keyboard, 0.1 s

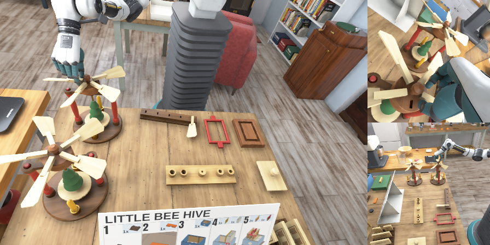R -282 459 561, 4 100 -2, 7 -2 -100, 13, tips 15 27 124, 15 67 125, 7 43 72, -10 41 63, -21 39 58. Base. Camera 714, 12 74 66, 99 -17 0

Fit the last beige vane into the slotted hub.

> d1 r9 w1 q1 z11 middle -1 1 1 ring 0 0 1
